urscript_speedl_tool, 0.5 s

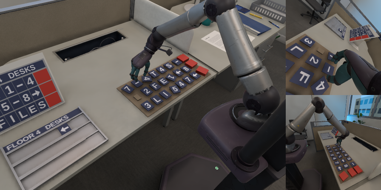R 59 726 828, 0 100 0, -75 0 -66, 48, tips 15 15 124, 24 79 126, 6 78 125, -10 40 66, -21 39 60. Base. Camera 794, 7 72 69, 99 -10 0

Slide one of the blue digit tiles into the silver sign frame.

speedl(in_tool([-0.013, -0.233, 0.000, 0.00, 0.00, 0.02]), a=5)
rq_move(126)
set_thumb([0.000, 0.000, 0.000])
set_index([0.000, 0.000, 0.000])
set_middle([0.000, 0.000, 0.000])
set_ring([0.000, 0.000, 0.000])
set_little([0.000, 0.000, 0.000])
set_base([0.000, 0.000, 0.000])
